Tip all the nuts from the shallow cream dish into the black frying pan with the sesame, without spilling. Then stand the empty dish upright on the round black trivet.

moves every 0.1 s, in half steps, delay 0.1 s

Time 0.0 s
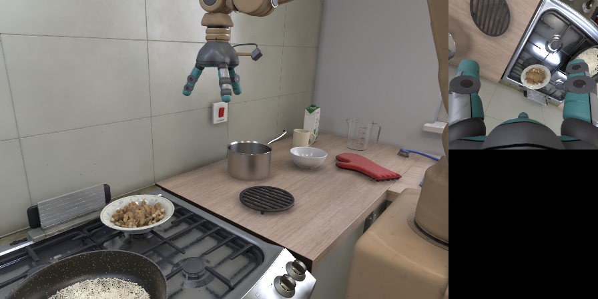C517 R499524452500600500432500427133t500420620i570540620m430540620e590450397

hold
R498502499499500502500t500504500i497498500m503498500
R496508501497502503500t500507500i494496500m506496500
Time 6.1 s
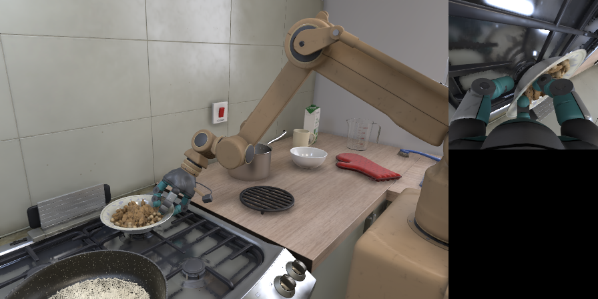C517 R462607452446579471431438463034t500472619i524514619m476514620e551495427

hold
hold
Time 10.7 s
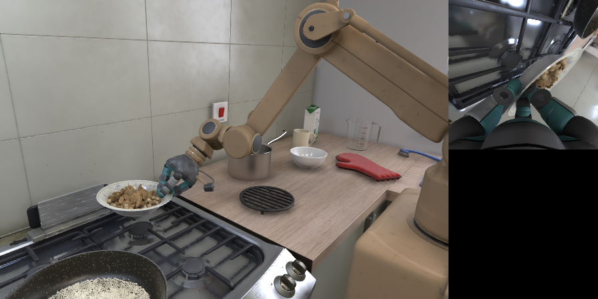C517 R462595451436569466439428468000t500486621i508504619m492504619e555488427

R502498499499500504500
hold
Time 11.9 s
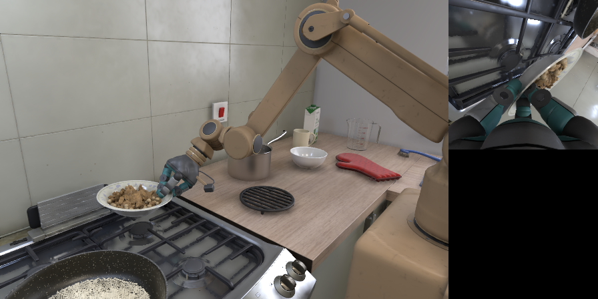C517 R462595450436569466439427468000t500486621i508504619m492504619e555488427

hold
hold
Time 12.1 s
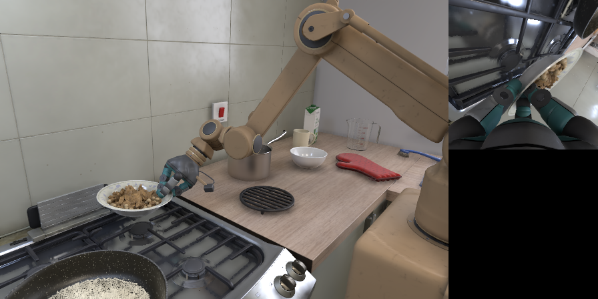C517 R462595450436569466439427468000t500486621i508504619m492504619e555488427

R502490492499498502500
R505484483499494502500
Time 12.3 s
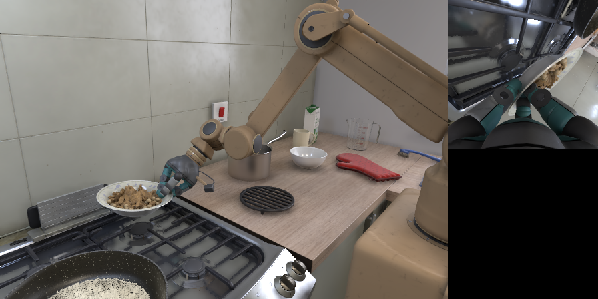C517 R462595450436569466439427468000t500486621i508504619m492504619e555488427

R509478469499492502500
R513472458502488501500
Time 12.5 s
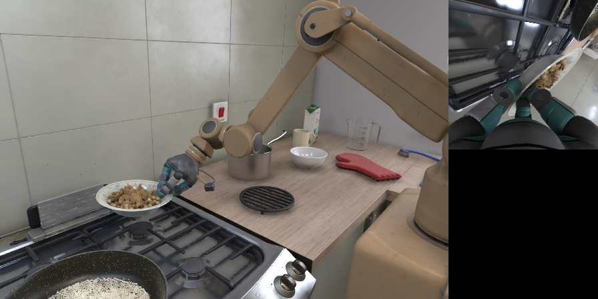C517 R463593448437569464440428466000t500486621i508504619m492504619e555486426

R515466444503484497500
R517462430504480493500
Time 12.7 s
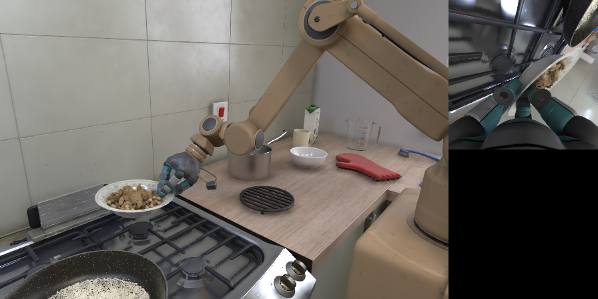C517 R464591443439570463441429462000t500486621i508504619m492504619e556484424

R518462420508478488500
R517464417511476485500
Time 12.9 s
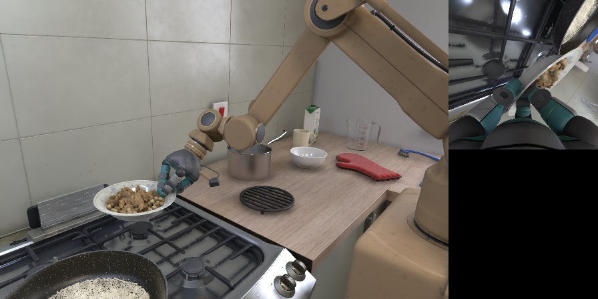C517 R466587435445574460441432456000t500486621i508504619m492504619e558479420

R517468417513474483500
R516470421515474484500
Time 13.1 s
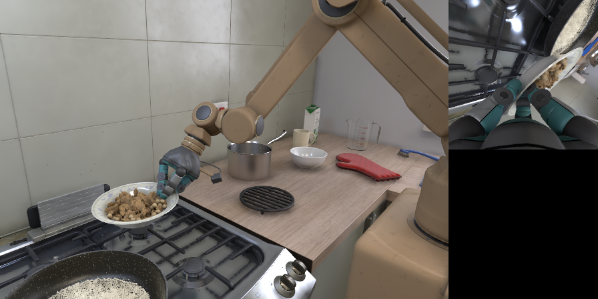C517 R468584426454579459441439447000t500486621i508504619m492504619e559474414

R511470428520476483500
R507470437522478482500
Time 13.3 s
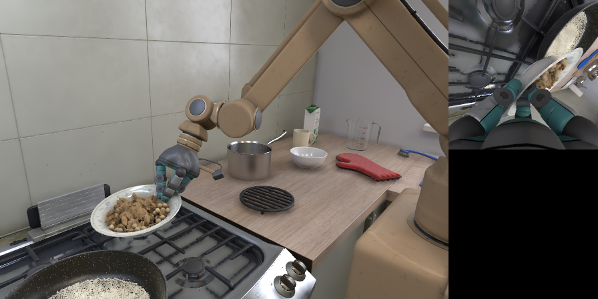C517 R470581418464585461443447438000t500486621i508504619m492504619e560470408

R502472444523482480500
R496472451525484480500
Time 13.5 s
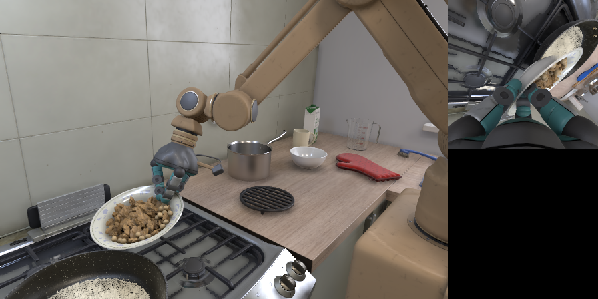C517 R471578412473591467444458429000t500486621i508504619m492504619e562467403

R492474458527484481500
R490476464527486481500
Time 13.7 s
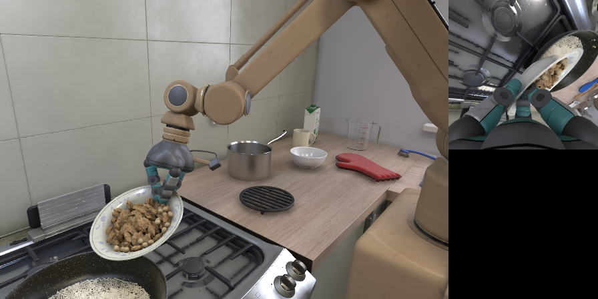C517 R470575407482595475446469422000t500486621i508504619m492504619e562465398

R487476469529488482500
R482478471528488483500
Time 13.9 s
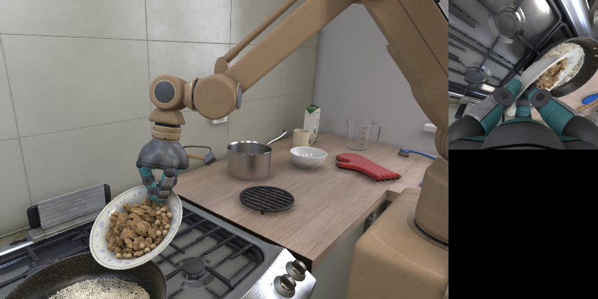C517 R469573403490598485448482416000t500486621i508504619m492504619e561465394

R480480475528488483500
R478480477527490485500
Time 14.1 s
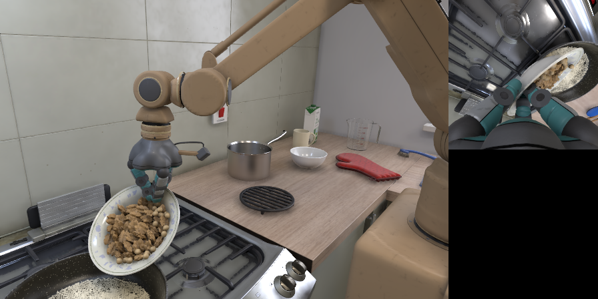C517 R467571400497600496451495413000t500486621i508504619m493504619e560466390

R477482480525490487500
R476484482522488488500
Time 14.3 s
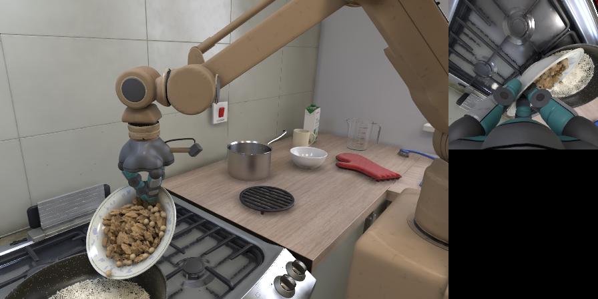C517 R464569398502600507455507411000t500486621i508504619m493504619e558467387

R476484484522488490500
R474482482524488491500
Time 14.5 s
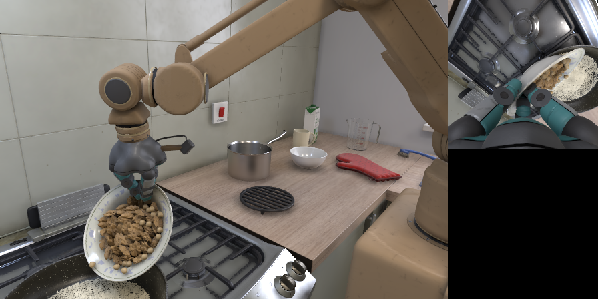C517 R462568396507599516459517410000t500486621i508504619m493504619e555469384

R475482480524486491500
R473482479521486492500
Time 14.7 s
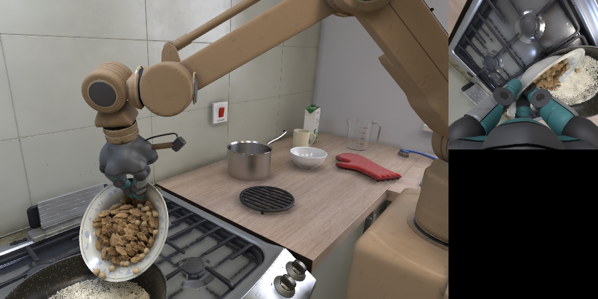C517 R459566394509596525464527411000t500486621i508504619m493504619e553472381

R473482479523486492500
R473482477523484492500
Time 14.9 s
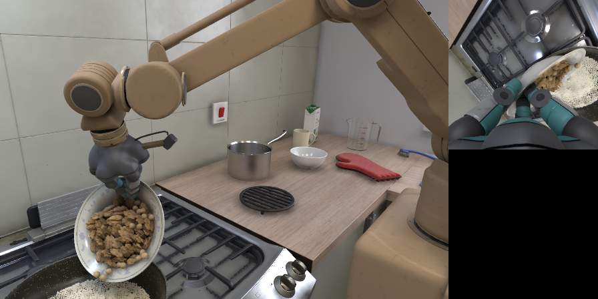C517 R456565392511594534470535411000t500486621i508504619m493504619e550474379

R477482474525484493500
R477482472525484495500
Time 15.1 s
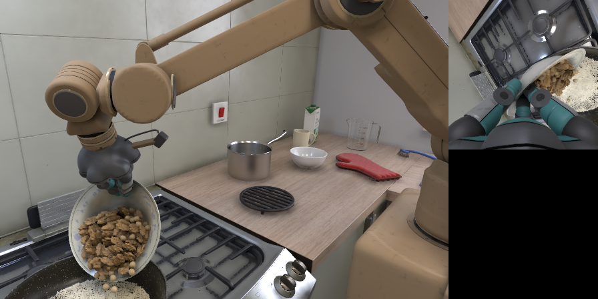C517 R453563390511590543476544413000t500486621i508504619m493504619e548477376

R479482473525484495500
R480482471525484495500
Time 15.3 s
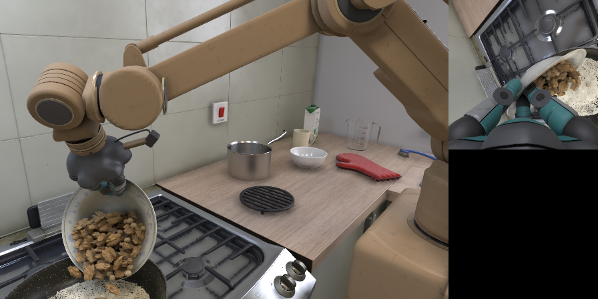C517 R450562387510585552482553417000t500486621i508504619m493504619e546480372

R482482469524484497500
R485482466526484497500
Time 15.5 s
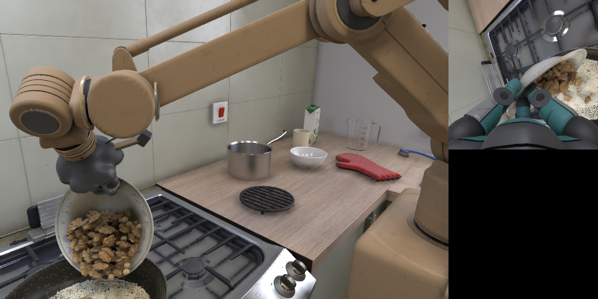C517 R448560384508580560488561421000t500486621i508504619m493504619e545482369

R487484467526484497500
R488484463526484497500
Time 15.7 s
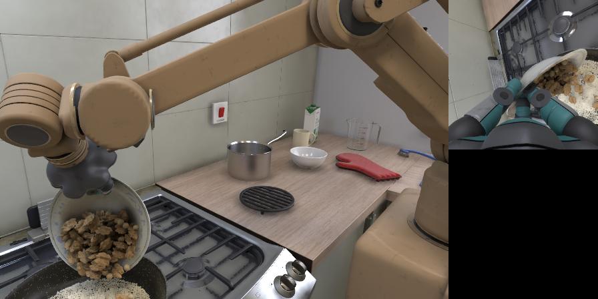C517 R447558380505573568493568427000t500486621i508504619m493504619e544484366

R489486459528484498500
R491486455531482501500
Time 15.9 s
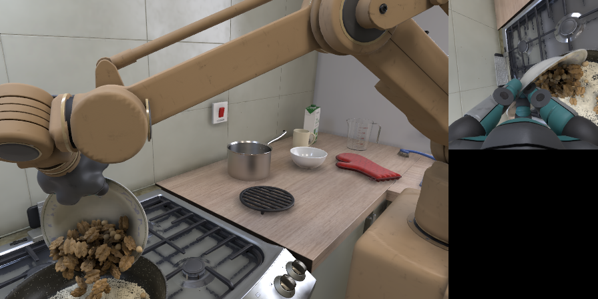C517 R445557376501566575498575434000t500486621i508504619m493504619e543486362

R494490452533482502500
R497492449535482502500
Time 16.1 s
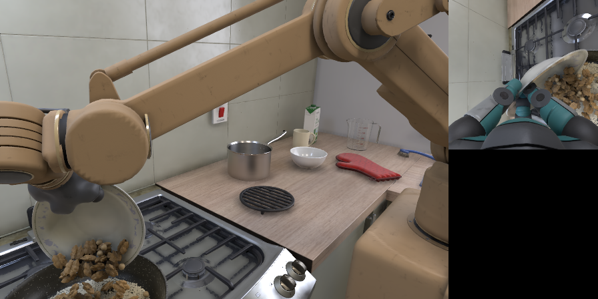C517 R444556371496557582502582443000t500486621i508504619m493504619e543488358

R502496446535484502500
R505498443534484504500
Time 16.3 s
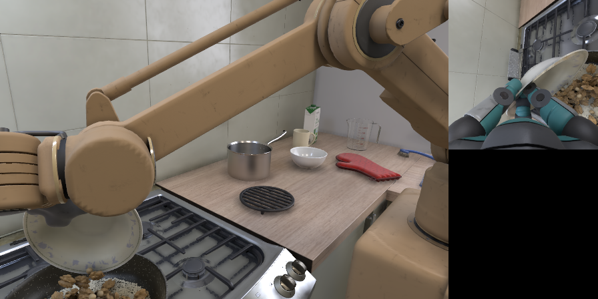C517 R444555366490546588504589454000t500486621i508504619m493504619e543491354

R509502442534484506500
R511506443534486506500
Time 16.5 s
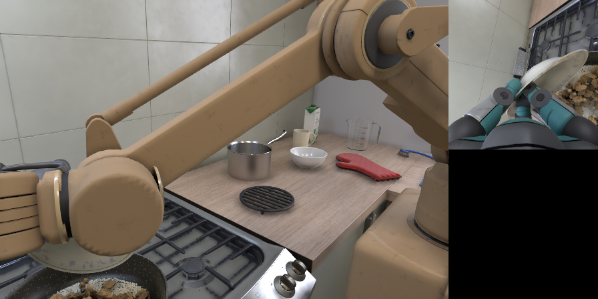C517 R444555360484535592505594465000t500486621i508504619m493504619e543493350

R514510448534488506500
R512512453529492507500
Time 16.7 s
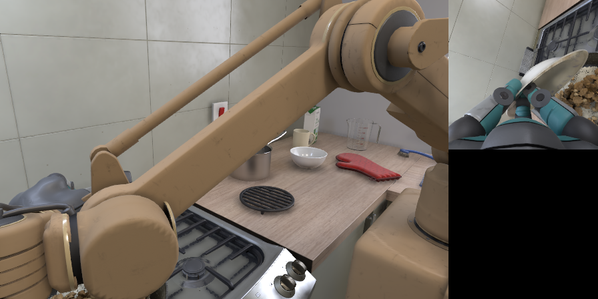C517 R446556352477520595504598480000t500486621i508504619m493504619e543499343

R510510466524494505500
R508508480516496503500
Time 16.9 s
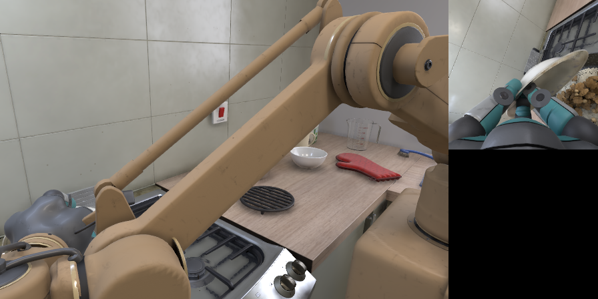C517 R447558349475513596502599487000t500486621i508504619m493504619e543501342

R505504491508498502500
hold
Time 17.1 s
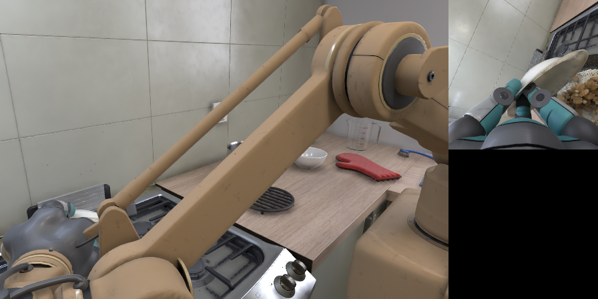C517 R448559347473508596502600492000t500486621i508504619m493504619e543503340

R500496500502500499500
hold
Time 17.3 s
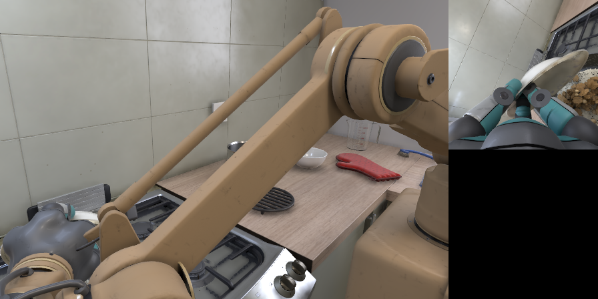C517 R448559347473508596501600492000t500486621i508504619m493504619e543504339

hold
R502498501
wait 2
R502496501
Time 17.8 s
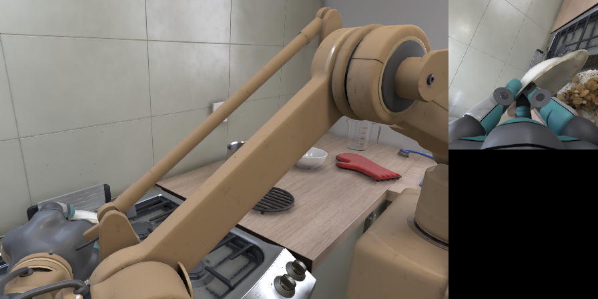C517 R448559347473508596502600493000t500486621i508504619m493504619e543504339

hold
hold
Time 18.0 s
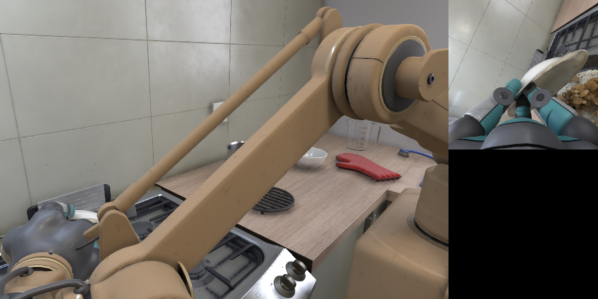C517 R448558347473508596502600493000t500486621i508504619m493504619e543504339

R502498501
hold
R503496505500500500500
R505494512494502498500
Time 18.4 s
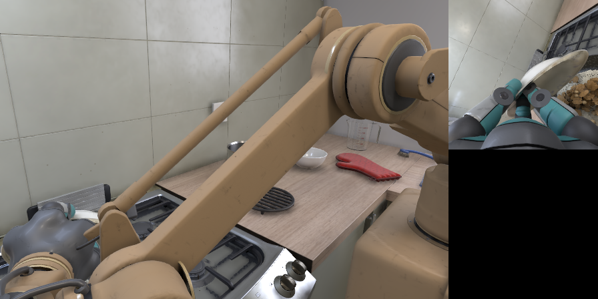C517 R448558347473508596502600493000t500486621i508504619m493504619e543504339

R509492524487504496500
R514488538478504496500
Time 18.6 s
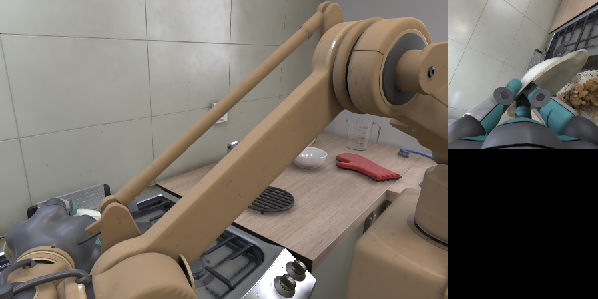C517 R448558349474511596503599489000t500486621i508504619m493504619e543502340

R520486552473506494500
R527484563468510495500
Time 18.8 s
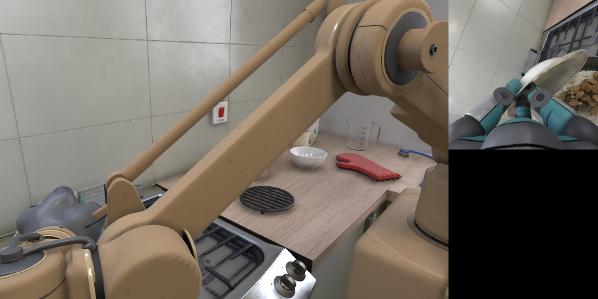C517 R450557353476520595505598480000t500486621i508504619m493504619e544497343

R532486568466512494500
R535488571466514494500
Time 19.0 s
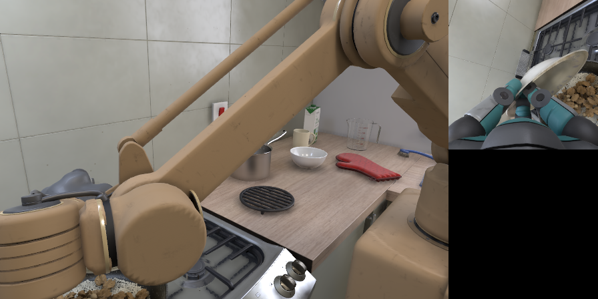C517 R452556360481532593506595468000t500486621i508504619m493504619e546490347

R535492571466516496500
R535494569468516496500
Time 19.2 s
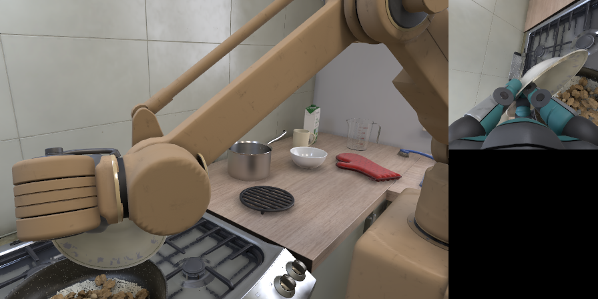C517 R456555368486544589507590456000t500486621i508504619m493504619e549483353

R539494570467516498500
R541496571467516498500
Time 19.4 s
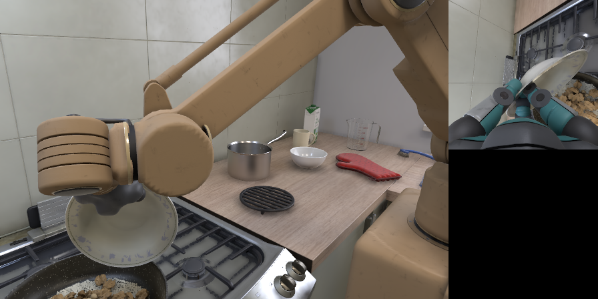C517 R460555375492555583505583445000t500486621i508504619m493504619e552477358

R543498572467518498500
R543498572466518500500
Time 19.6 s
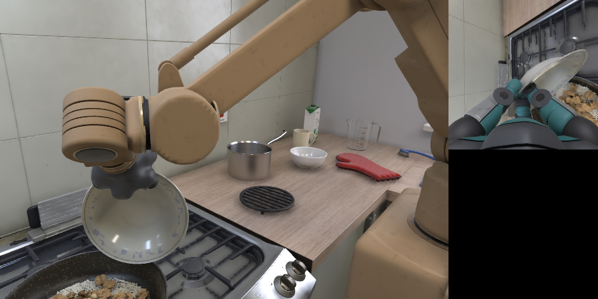C517 R464555383497565576502576435000t500486621i508504619m493504619e555472364

R547500573468518503500
R551500574468518503500
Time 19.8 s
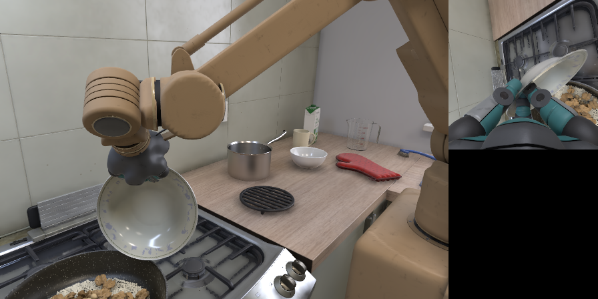C517 R468555391502574567497567426000t500486621i508504619m493504619e558467369

R551502572470520503500
R551504572469520505500
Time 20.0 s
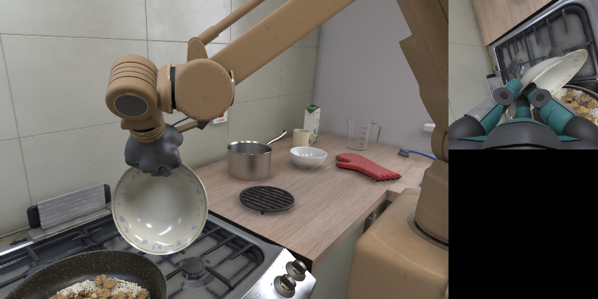C517 R474556399506582557491558419000t500486621i508504619m493504619e562463375

R555506573469520505500
R557506574471520506500
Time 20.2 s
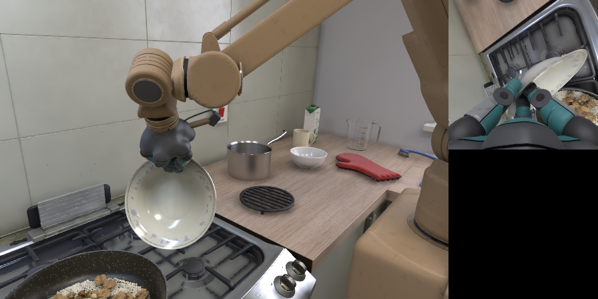C517 R479557407508588547484548414000t500486621i508504619m493504619e566460380

R560506572470520508500
R560508571470520510500
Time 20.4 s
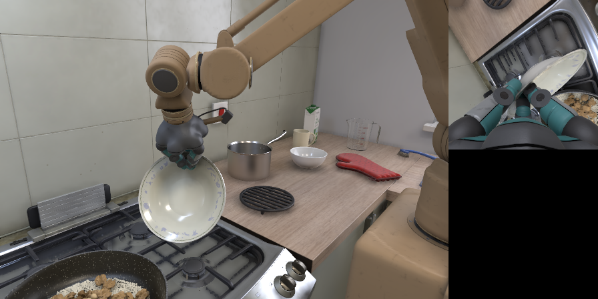C517 R487558417509594534474535410000t500486621i508504619m493504619e573456387

R562508571472520510500
R561508573474520511500
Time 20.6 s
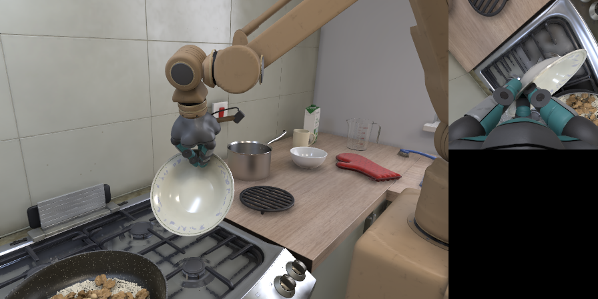C517 R491559423508596525468527409000t500486621i508504619m493504619e575455389

R562510571473520513500
R565512570473520513500
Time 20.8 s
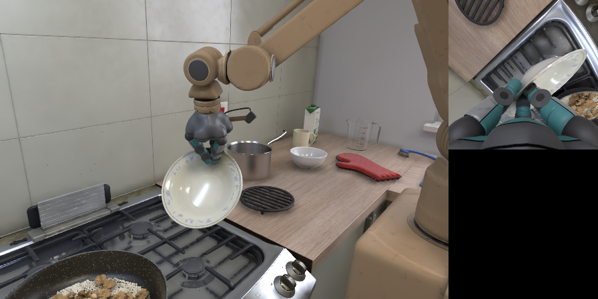C517 R498561430506599515461516409000t500486621i508504619m493504619e579454393

R566514570473520515500
R566514570474520515500
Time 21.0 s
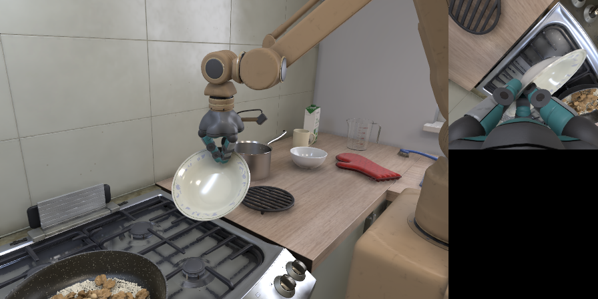C517 R504562438502600505454505412000t500486621i508504619m493504619e582453396

R569516569474520515500
R571518570476520516500
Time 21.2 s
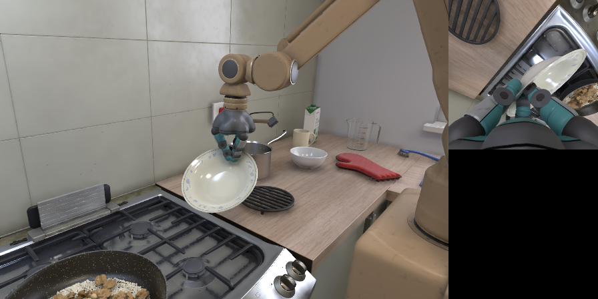C517 R511564446496600495447494415000t500486621i508504619m493504619e585453400

R573520570478522516500
R573522570478522516500
